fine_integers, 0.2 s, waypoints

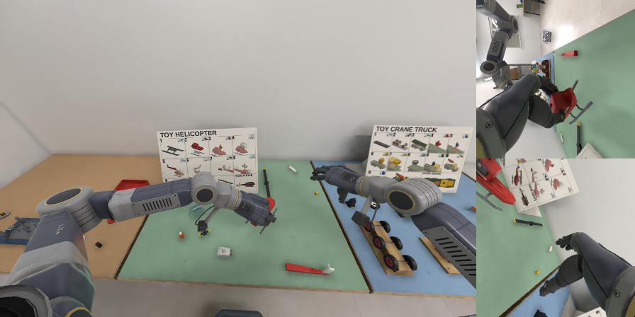R 501 -299 153, 40 -12 -91, 72 66 22, 96, tips 15 -12 123, 21 106 124, 4 106 125, -13 107 122, -28 104 102. L 419 -61 115, 55 -39 -74, 59 81 1, 35, tips 15 -21 124, 24 -70 125, 7 -70 125, -10 -43 56, -22 -42 51. Base. Camera 118 3 602, 77 4 -64, 5 -100 0
50128,-29861,15301,11399,24615,794,9600,1495,-1195,12309,2111,10564,12424,395,10618,12530,-1254,10668,12163,-2815,10436,10223,41878,-6127,11527,7536,22997,-2732,3453,1501,-2061,12439,2374,-7004,12528,675,-7025,12526,-1034,-4307,5613,-2207,-4175,5118,0,0,0

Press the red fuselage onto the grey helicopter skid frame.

50049,-29820,15208,11480,24585,868,9600,1493,-1193,12310,2112,10562,12425,393,10616,12531,-1256,10666,12164,-2816,10434,10224,41850,-5528,11527,5693,23447,-2008,2001,1682,-4195,11909,2251,-5965,12306,544,-5984,12215,-1065,-4253,5558,-2135,-4080,5113,-41,-23,5
